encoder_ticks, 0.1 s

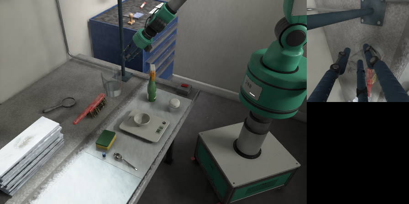R joints 28 10 53 79 -96 1 -21, 774 -398 197, 54 -30 -79, -84 -8 -54, 38. Torso joints 160. Camera 1057 869 944, -27 -72 -64, -95 32 3
2365,2163,2648,2950,951,2057,1807,38,160

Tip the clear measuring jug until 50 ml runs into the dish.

2365,2161,2676,2924,951,2058,1807,38,160
